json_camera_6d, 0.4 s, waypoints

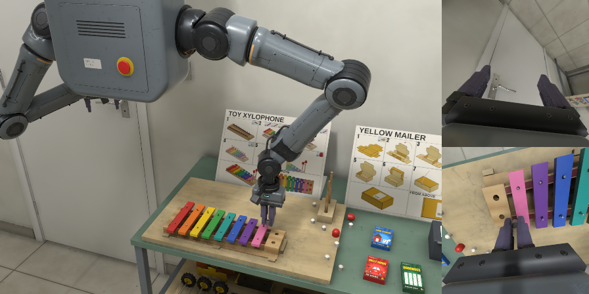R 150 233 1395, 3 89 46, -93 -14 33, 13. L -459 -159 1713, -9 57 82, -97 13 -20, 94. Base. Camera 944, -3 -89 -46
{"right": {"position": [0.150, 0.233, 1.395], "rotation": [-0.359, 0.437, -0.825, -0.933, -0.142, 0.331], "gripper": 0.013}, "left": {"position": [-0.459, -0.159, 1.713], "rotation": [0.217, 0.811, -0.543, -0.972, 0.126, -0.200], "gripper": 0.094}, "base": [0.000, 0.000, 0.000]}

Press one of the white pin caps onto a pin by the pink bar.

{"right": {"position": [0.138, 0.232, 1.407], "rotation": [-0.359, 0.436, -0.825, -0.933, -0.141, 0.331], "gripper": 0.000}, "left": {"position": [-0.459, -0.159, 1.713], "rotation": [0.217, 0.811, -0.544, -0.972, 0.126, -0.199], "gripper": 0.094}, "base": [0.000, 0.000, 0.000]}
